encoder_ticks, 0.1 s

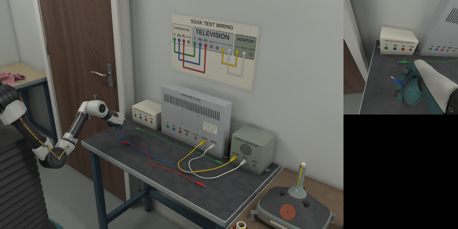R joints 17 22 113 14 -80 50, 538 -322 840, 24 32 -92, 82 -57 1, 1, tips 20 34 106, 19 55 108, 6 45 63, -11 43 56, -22 42 51. Torso joints 272. Base. Camera -634 -1436 1703, 75 48 -44, 54 -84 0
2240,2301,3330,2208,1137,2617,1,20,34,106,19,55,108,6,45,63,-11,43,56,-22,42,51,272,0,0,2048

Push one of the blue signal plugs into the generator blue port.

2282,2165,3322,2021,1068,2637,0,23,58,89,24,34,92,6,45,63,-10,43,55,-22,42,51,272,0,0,2048
